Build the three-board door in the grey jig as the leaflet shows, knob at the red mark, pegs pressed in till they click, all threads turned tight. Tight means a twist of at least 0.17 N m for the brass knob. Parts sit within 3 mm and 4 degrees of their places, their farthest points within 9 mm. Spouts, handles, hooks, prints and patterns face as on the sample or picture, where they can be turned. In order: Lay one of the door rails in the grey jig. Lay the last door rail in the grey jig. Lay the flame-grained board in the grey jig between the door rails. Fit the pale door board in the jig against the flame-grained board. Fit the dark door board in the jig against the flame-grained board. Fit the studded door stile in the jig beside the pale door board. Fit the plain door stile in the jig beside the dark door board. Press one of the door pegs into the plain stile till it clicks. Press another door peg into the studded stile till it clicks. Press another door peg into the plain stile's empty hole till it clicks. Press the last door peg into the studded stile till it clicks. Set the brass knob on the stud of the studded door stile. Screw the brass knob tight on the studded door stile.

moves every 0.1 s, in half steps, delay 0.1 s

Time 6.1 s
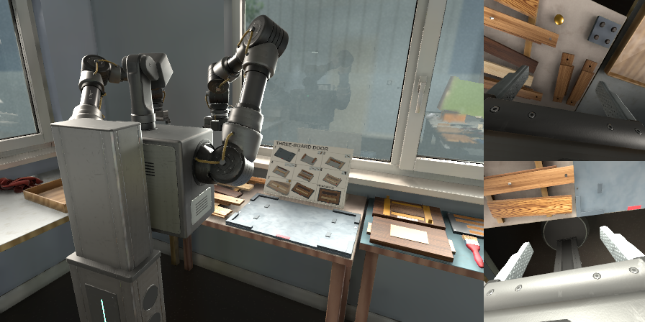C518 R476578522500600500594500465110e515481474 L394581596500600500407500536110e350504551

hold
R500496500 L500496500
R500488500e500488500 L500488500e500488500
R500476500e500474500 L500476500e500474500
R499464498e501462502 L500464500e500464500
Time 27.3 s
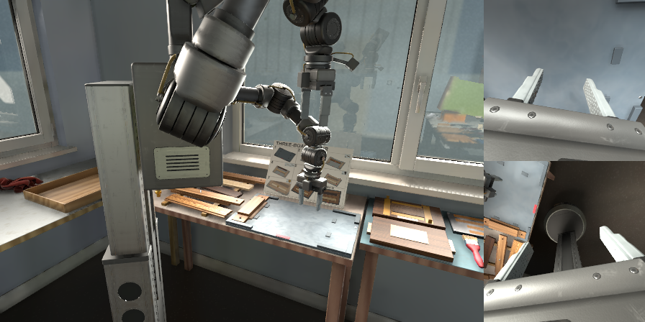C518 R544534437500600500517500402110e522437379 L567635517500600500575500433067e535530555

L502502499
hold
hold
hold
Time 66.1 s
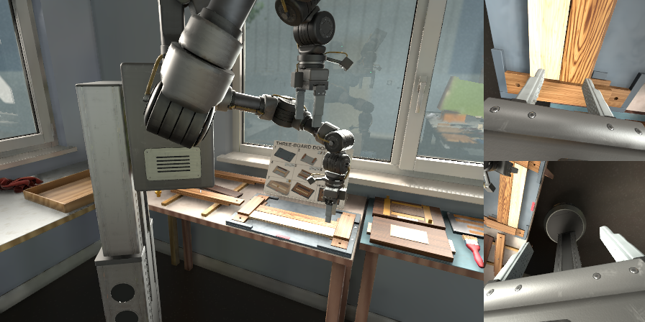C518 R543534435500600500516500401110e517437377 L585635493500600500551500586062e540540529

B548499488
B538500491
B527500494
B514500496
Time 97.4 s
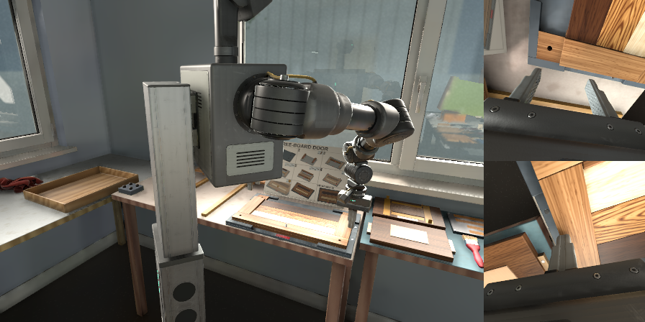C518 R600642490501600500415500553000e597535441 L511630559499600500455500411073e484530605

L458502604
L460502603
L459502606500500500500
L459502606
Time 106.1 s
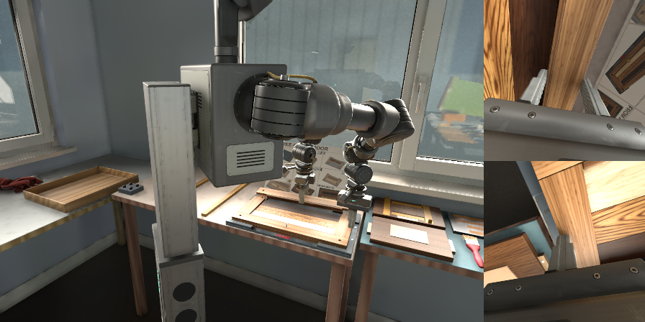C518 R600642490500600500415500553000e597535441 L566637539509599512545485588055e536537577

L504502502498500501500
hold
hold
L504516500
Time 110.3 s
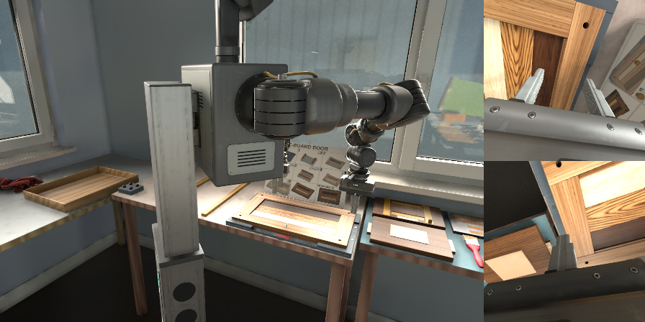C518 R600624487501600500415500553000e602521435 L535630549501600500545499589065e511532596

R500470399 L396502532
R497474394 L393500531
R494476393e523470406 L392500529
R497476394 L392502529
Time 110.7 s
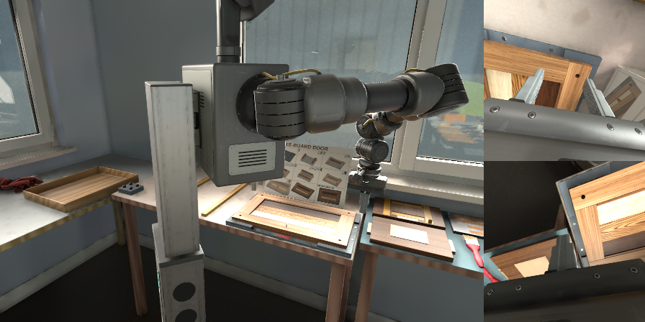C518 R600615466501600501415500553000e609513415 L512630556501600500545499589065e487533604

R497478394 L392502529
R497478394 L392500529
R498478393 L392500529
R498478395e494478397 L393500527
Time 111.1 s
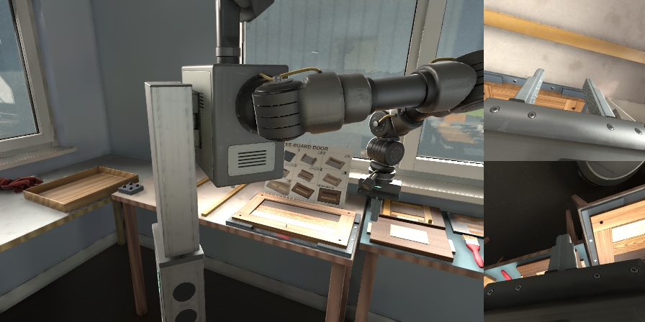C518 R599610444501600501415500553000e611507394 L489630562501600500545499589065e456530605

R498478393e486476395 L391502528
R498478395e481494382 L391500528
R498478400e474508379 L393500527
R498478404 L393498527e398450430
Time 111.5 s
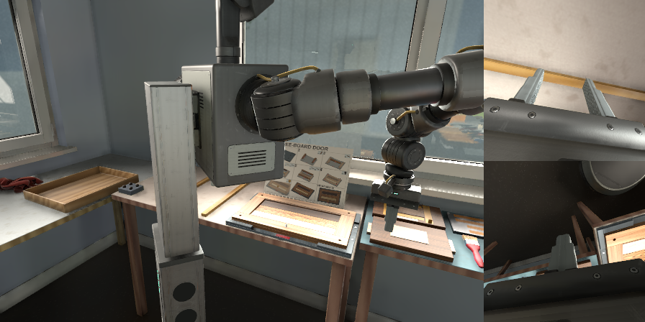C518 R598605421500600500415500553000e608504369 L466630569500600500545500590065e424521595

R500482415 L392500525e413452428
R499486429 L390500526e422460425
R498492453 L391500528e432464426
R498496480 L390500526498502501500e441468430
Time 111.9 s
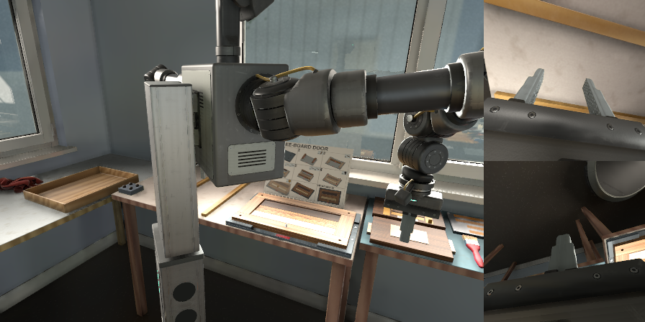C518 R598601402500600500415500553000e601504348 L443630574501600500545499589065e403511579

L392500525
L394500524e458486439
L391500523e463490443
L392500520e474492455
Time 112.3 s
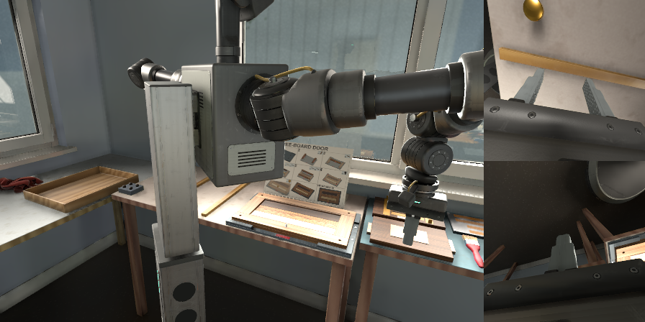C518 R598600400500600500415500553000e599503346 L420630580500600500546500589065e392505565

L390500521e480496465
L390500521e486498476
L390500521e490502483
L393504522
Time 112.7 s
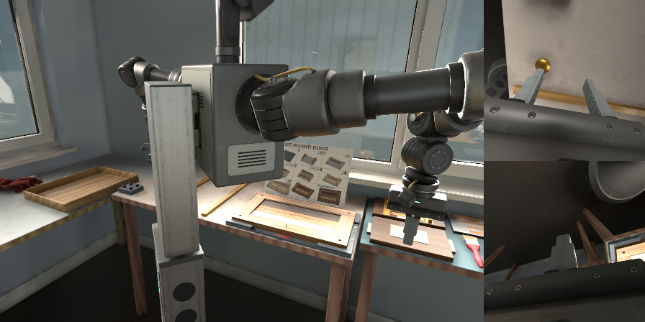C518 R598600400500600500415500553000e599503346 L396630585500600500545500589065e388504557

L396510520
L400518518
L418530514
L441542510e488564491
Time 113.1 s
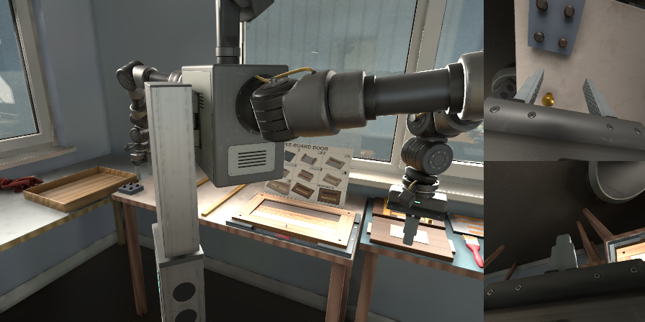C518 R598600400500600500415500553000e599504346 L373632589501600500545500589065e386510556

L466536508e488562484
R502500499 L485520502
hold
L502498499
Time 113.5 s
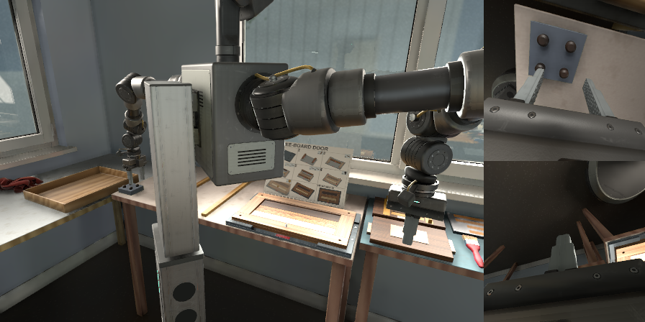C518 R597600400500600500415500553000e600503346 L365639591501600500546500589065e385521554

hold
hold
hold
L497500499
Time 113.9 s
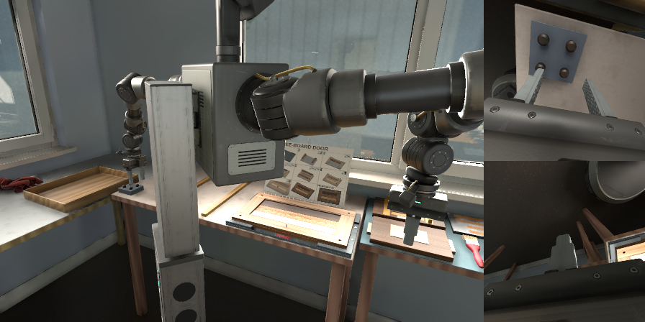C518 R598600400500600500415500553000e599503346 L365639591500600500545500589065e385520554

L496498498
L497498499
hold
L500500500
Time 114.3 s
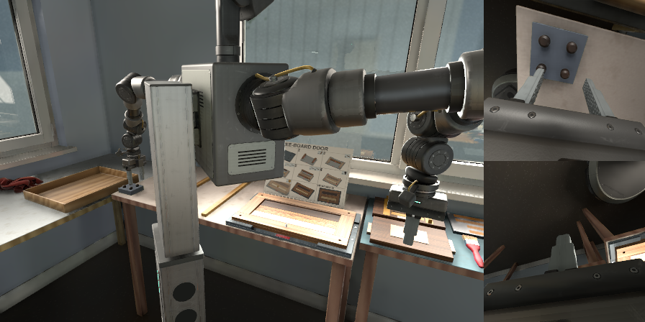C518 R598600400500600500415500553000e599503346 L364638591500600500545500589065e385520554

L500500500500500500465
hold
hold
hold
hold
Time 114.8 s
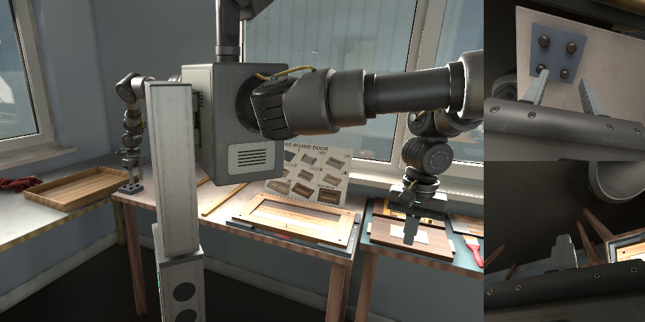C518 R598600400500600500415500553000e599503346 L364638591500600500545500589043e385520554

hold
hold
L502510499
L502524499500498500500
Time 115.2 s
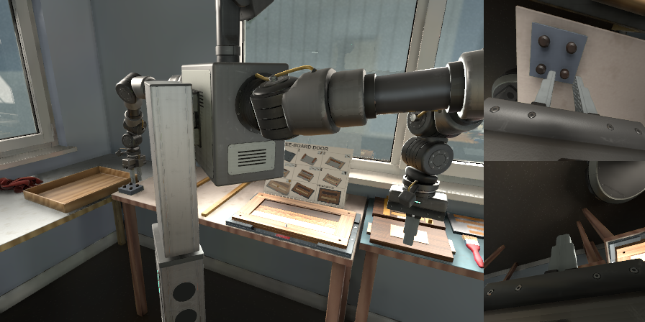C518 R598600400500600500415500553000e599503346 L364639591500600500545500589030e385520554

L500528500
L500526500
L500516500
hold
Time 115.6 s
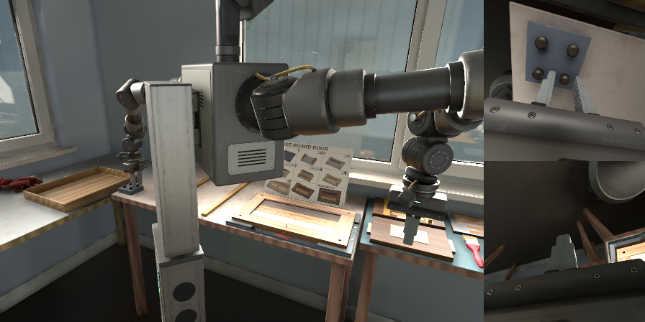C518 R598600400500600500415500553000e599503346 L364644591500600500545500589030e384526553

hold
hold
L500500500
L500500500500500500470
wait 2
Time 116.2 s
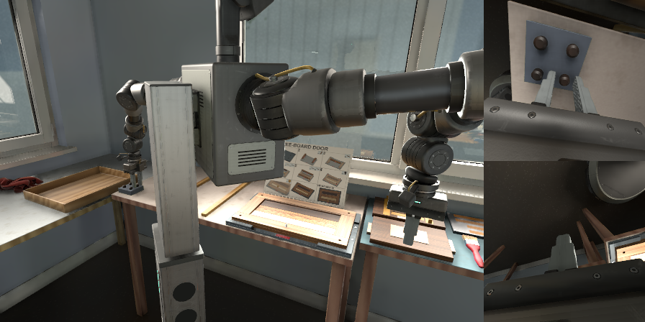C518 R598600400500600500415500553000e599503346 L364644591500600500545500589030e385528553

hold
hold
hold
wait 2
L500492500e495500491
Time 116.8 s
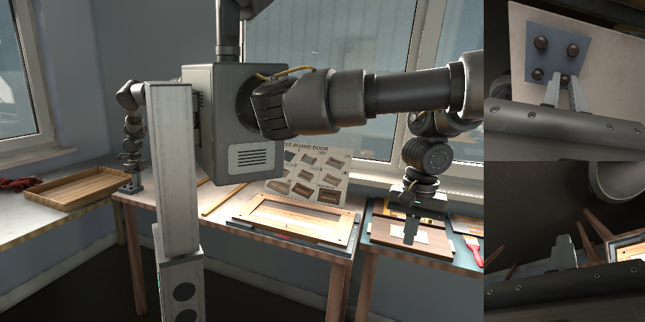C518 R598600400500600500415500553000e599503346 L364644591500600500545500589015e384527553

L500468500e490484478
L509446500e487462477
L537440493500502500500e488442479
L569448488e494432485
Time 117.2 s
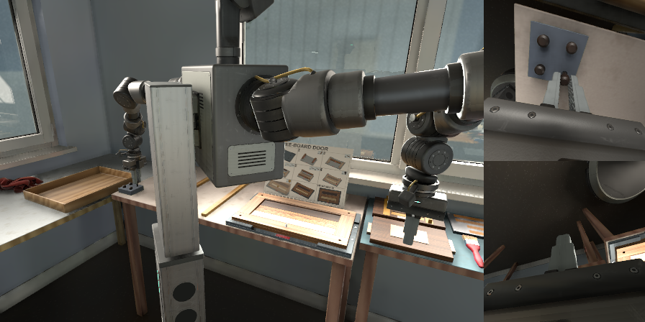C518 R598600400500600500415500553000e599504346 L365638591500600500545500589015e383524550

L595464485500504500500
L610482483
L614494481499504498500
L613498479
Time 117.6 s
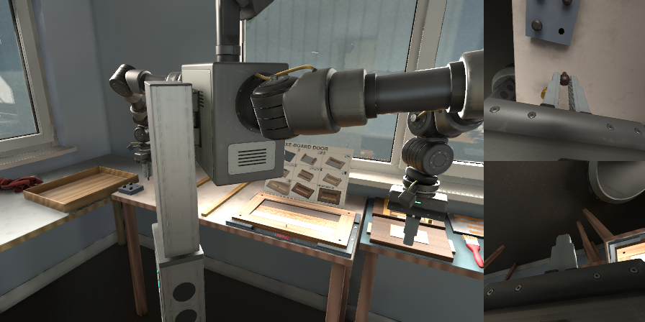C518 R598600400500600500415500553000e600503346 L384630588499600500547500588015e382512548

L612500478499504498500
L612502478
L615502476500504500500e513520532
L615500476500504500500e518524540
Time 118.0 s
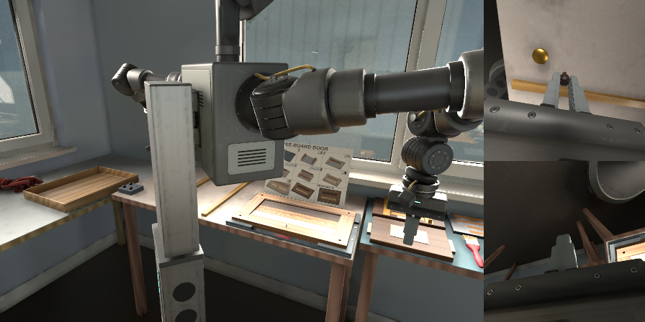C518 R598600400500600500415500553000e600503346 L408630583500600500549500587015e384512551

L612500475499504498500e528522558
L611500476499504498500e537524569
L612502475
L611502473500504500500
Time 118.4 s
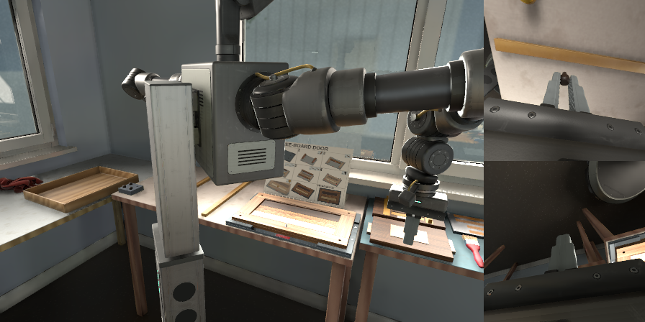C518 R598600400500600500415500553000e600503346 L432630577500600500551500586015e389517563

L610500471
L610500471500504500500
L610500474e636512613
L610500471500504500500e661510608
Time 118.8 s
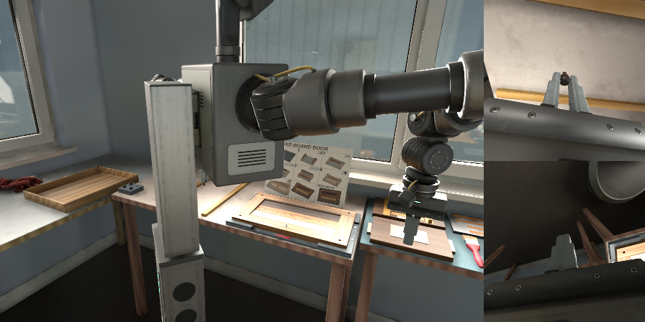C518 R598600400500600500415500553000e599503346 L456630571500600501554499584015e408523584

L613500468
L614500465497502499500e662534562
L612500466497504499500e659540540
L608502464
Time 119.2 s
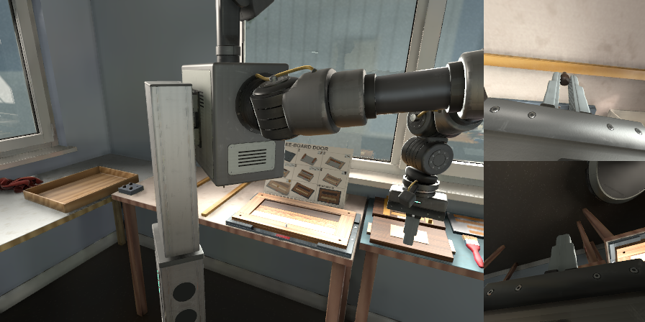C518 R598600400500600500415500553000e599503346 L480630564500600500556500583015e443527603

L613498468502502499500
L610500467500504500500
L609500465500504500500
L611500464
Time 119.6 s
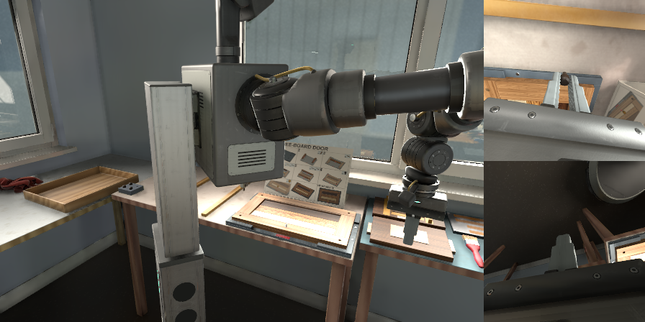C518 R598600400500600500415500553000e599503346 L503630557500600500558500581015e477534605

L610500463500502500500e631500467
L608500464500504500500e618490465
L608500464e610486458
L610498463499504498500e598488453
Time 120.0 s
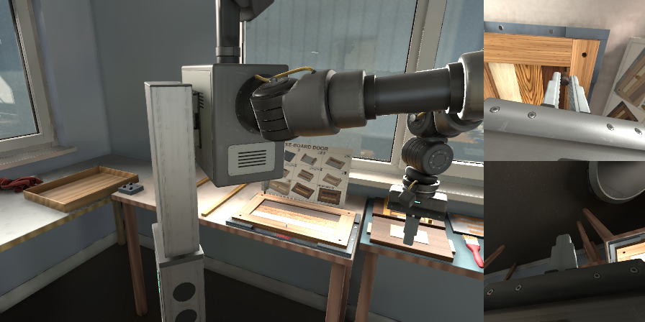C518 R598600400500600500415500553000e599503346 L527630549499600500560500580015e505534598

L607500462499504498500
L607500462499504498500
L604500461
L609498461502504499500
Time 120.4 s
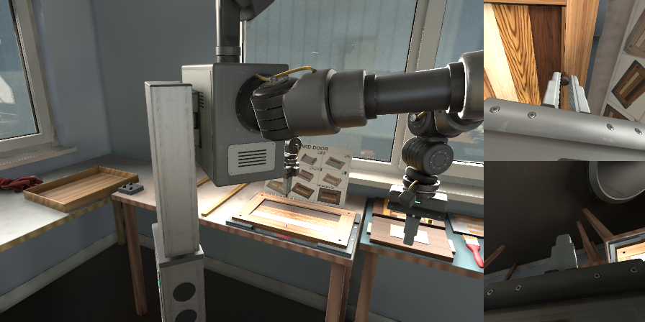C518 R598600400500600500415500553000e599503346 L550630540500600500562501578015e525533588

L609500461
L606500460500504500500
L603500459e562496430
L608500459499504498500e563496420
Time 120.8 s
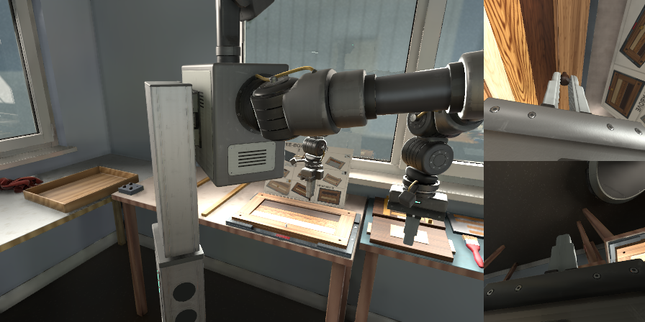C518 R598600400500600500415500553000e599503346 L573630531499600500564501577015e540533573

L606502460e559500413
L602504460501502497500
L592510464501502497500
L575516471502502499500
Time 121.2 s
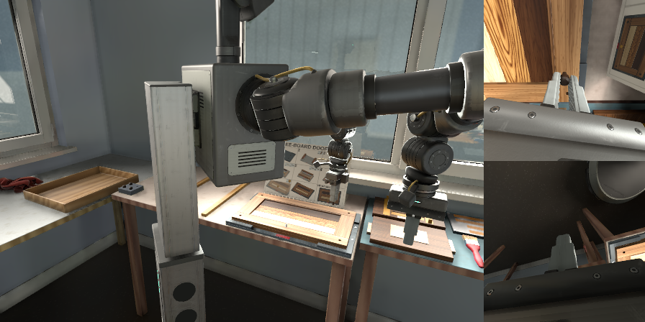C518 R598600400500600500415500553000e599503346 L596631522499600499565501576015e553533555

L551526480502502499500
L529528490
L511518499
hold
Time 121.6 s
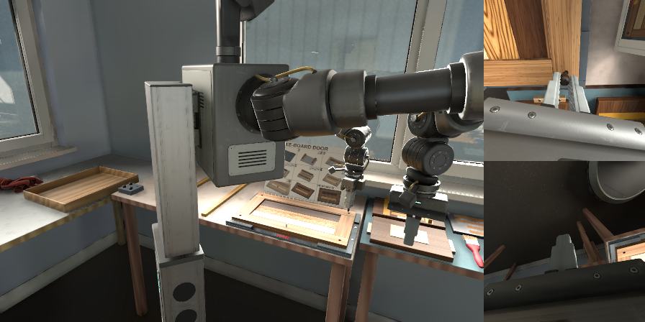C518 R598600400500600500415500553000e599503346 L608635517500600500567500575015e559537539

hold
hold
L501506502
L499512503
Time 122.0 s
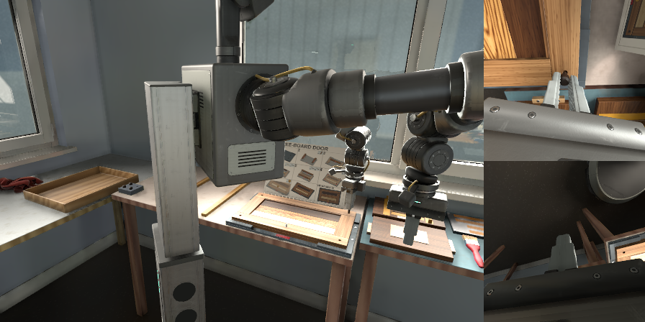C518 R598600400500600500415500553000e599503346 L608636517500600500567500575015e559538538

L499518503
L499520503
L498526501
L498534501500500500500
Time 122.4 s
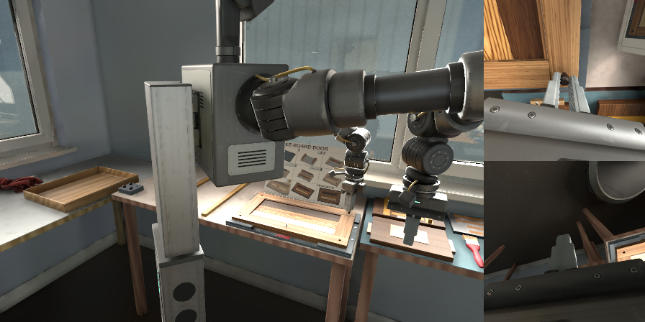C518 R598600400500600500415500553000e599503346 L609639517500600500567500575015e559540537

L498534501
L498540501
L497534502
hold
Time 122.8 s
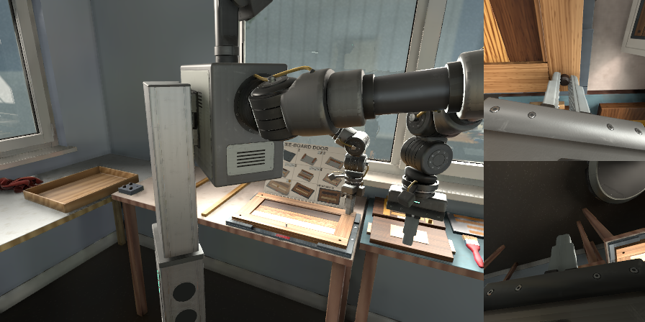C518 R597600399501600500415500553000e599503346 L609642517501600500567500575015e559543535

L498520504
L498506504
L497504502
hold
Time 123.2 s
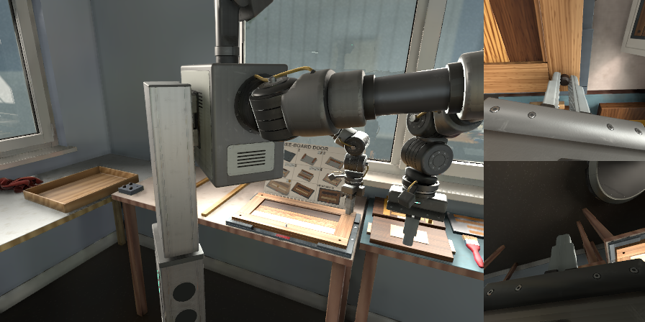C518 R597600399500600500415500553000e599504346 L609642517501600500567499575015e558543537

hold
hold
L498504501501500502515
hold
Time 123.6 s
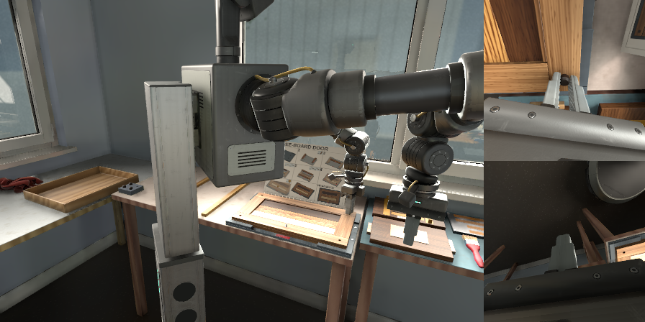C518 R598600400500600500415500553000e599503346 L609642517501600500567500575015e558543537

hold
hold
L497496502
L489468504
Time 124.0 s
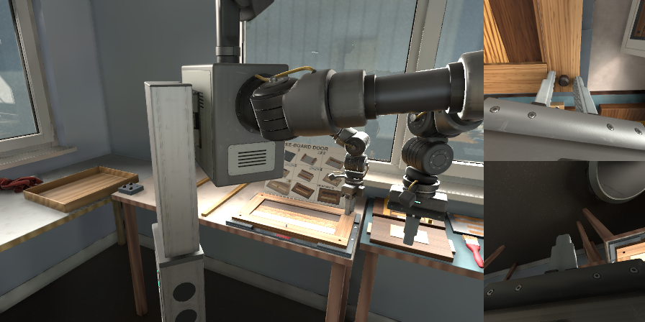C518 R598600400500600500415500553000e599503346 L609642517500600500567500575030e558543536

L476440511e492450555
L446442526e476450587
L416462539e460466603
L400480546498500501500
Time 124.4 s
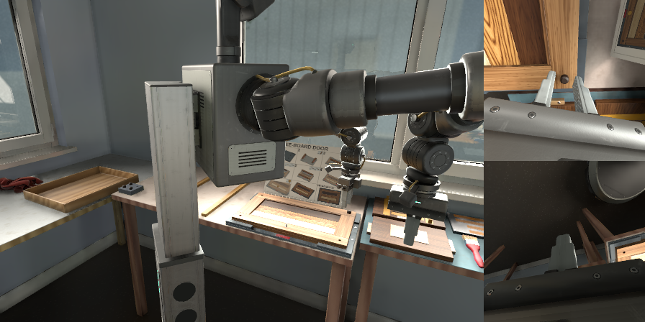C518 R598600400500600500415500553000e599503346 L603633520500600500567500575030e556535547

L397490545
L394498544
L395500542
L395500542
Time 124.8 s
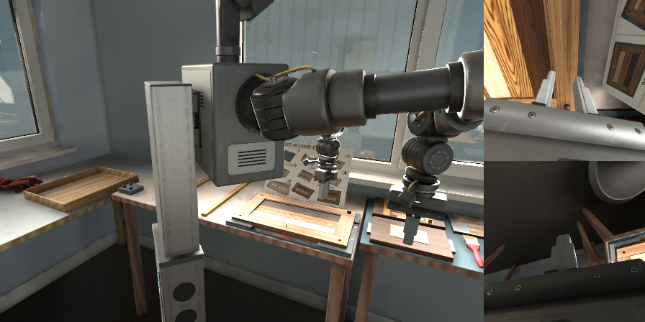C518 R598600400500600500415500553000e599503346 L581630530501600500567500575030e544532569

L397500541e437494564
L395500542
L394500540
L395500537
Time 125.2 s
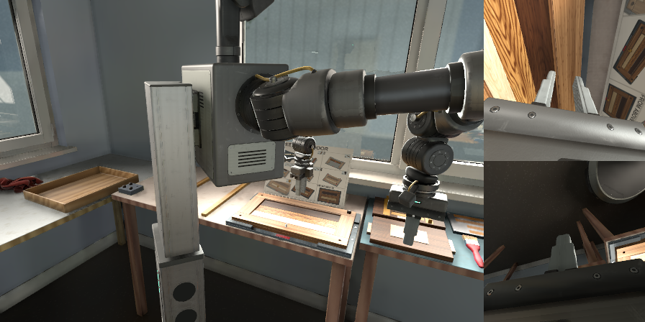C518 R598600400500600500415500553000e599503346 L559630539500600500567500575030e530532584

L393502538
L395502537
L395500535
L394500535e406494537
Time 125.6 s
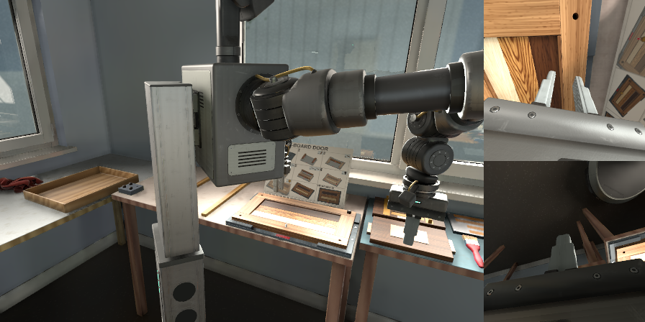C518 R598600400500600500415500553000e599503346 L536630547500600500567500575030e511533596

L393500534e399494533
L393500531
L393500531
L392500532
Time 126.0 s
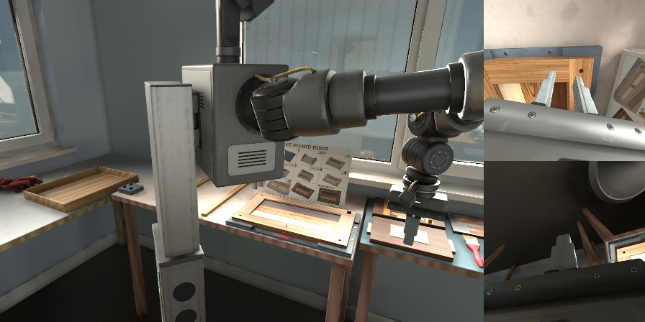C518 R598600400500600500415500553000e599503346 L513630555500600500567500575030e488532604

L392500529
L391500528
L391500528
L390500526
